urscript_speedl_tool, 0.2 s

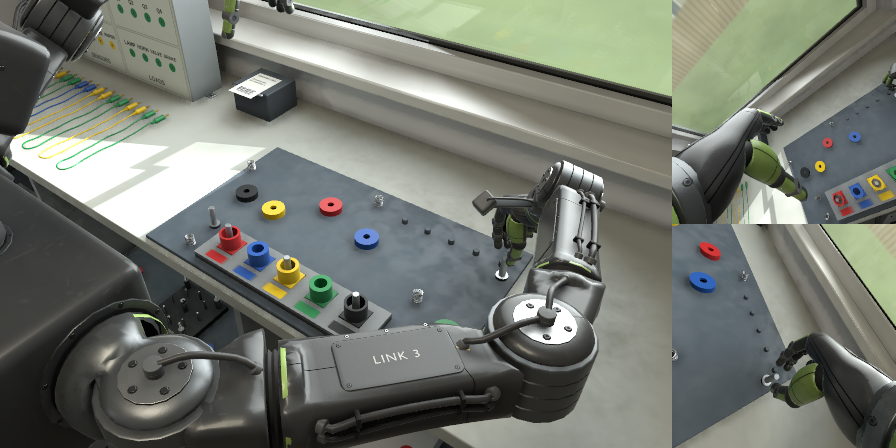R 267 634 669, 0 100 -1, -5 1 100, 26, tips 15 26 124, 24 67 126, 7 67 125, -10 40 66, -22 39 59. L -116 284 785, 0 100 0, -61 0 -79, 96, tips 15 12 123, 21 -106 124, 4 -106 125, -13 -107 122, -28 -104 102. Base. Camera 709, -2 65 76, 100 2 0

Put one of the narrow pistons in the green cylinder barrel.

speedl(in_tool([-0.003, 0.004, 0.054, 0.00, 0.00, 0.00]), a=5) # right
rq_move(185) # right
set_thumb([0.000, 0.000, 0.000]) # right
set_index([0.000, 0.000, 0.000]) # right
set_middle([0.000, 0.000, 0.000]) # right
set_ring([0.000, 0.000, 0.000]) # right
set_little([0.000, 0.000, 0.000]) # right
speedl(in_tool([0.000, 0.000, 0.000, 0.00, 0.00, 0.00]), a=5) # left
rq_move(0) # left
set_thumb([0.000, 0.000, 0.000]) # left
set_index([0.000, 0.000, 0.000]) # left
set_middle([0.000, 0.000, 0.000]) # left
set_ring([0.000, 0.000, 0.000]) # left
set_little([0.000, 0.000, 0.000]) # left
set_base([0.000, 0.000, 0.00])
